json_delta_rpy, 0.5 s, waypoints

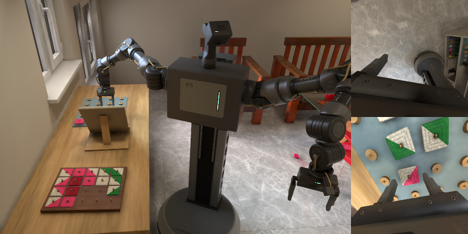R -165 -746 53, 0 0 -100, 41 -91 0, 68. L 446 481 230, 0 0 -100, 0 -100 0, 110. Base. Camera 1224 287 947, -80 -31 -51, -36 93 1

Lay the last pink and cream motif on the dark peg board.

{"right": {"position": {"x": 0.7, "y": 0.2, "z": -20.7}, "rotation": {"roll": 0.0, "pitch": 0.1, "yaw": 0.0}}, "left": {"position": {"x": 0.3, "y": 0.1, "z": -0.3}}}
